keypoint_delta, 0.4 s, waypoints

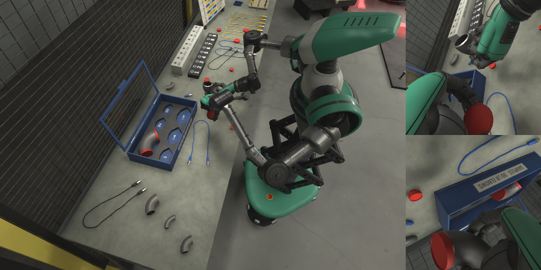R 42 856 922, -77 14 63, -46 55 -69, 39, tips 12 23 123, 26 76 126, 6 78 126, -10 43 56, -22 42 51. L 45 822 729, -5 100 0, 28 1 -96, 42, tips 15 -17 124, 24 -73 125, 7 -74 125, -10 -42 56, -22 -42 51. Base. Camera 1020, 0 80 60, 100 0 0

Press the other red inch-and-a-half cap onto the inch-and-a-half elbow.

R501523435474464467491456493t504536486i496480496m500478493r500500500l500500500 L493447568493501517488499484t501485497i499507499m500507498r500500500l500500500 B500500500
